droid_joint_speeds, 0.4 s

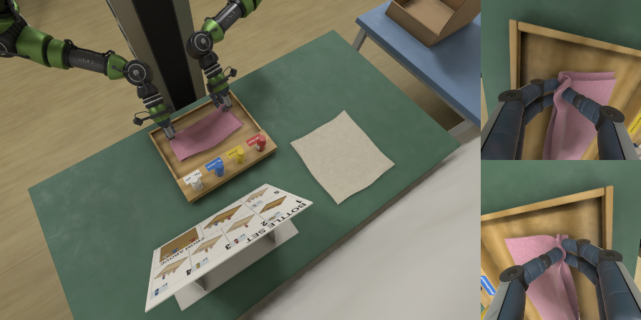R joints -52 -45 119 -53 -55 -98, 244 -162 38, 19 0 -98, -98 10 -19, 0, tips 0 -6 142, 12 9 145, -12 10 146. L joints -74 -31 114 -51 -77 -90, 241 58 38, 19 0 -98, 98 11 19, 3, tips 0 9 143, 12 -11 145, -12 -11 145. Torso joints 722. Base. Camera 740 -199 844, -32 22 -92, 55 84 1

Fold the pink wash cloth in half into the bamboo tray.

[-0.01, 0.00, 0.00, 0.00, -0.01, 0.01, 1.00, 0.000, 0.000, 0.000, 0.000, 0.000, 0.000, 0.000, 0.000, 0.000, 0.00, 0.01, -0.01, -0.01, 0.00, 0.00, 1.00, 0.000, 0.000, 0.000, 0.000, 0.000, 0.000, 0.000, 0.000, 0.000, 0.000, 0.000, 0.000, 0.000]
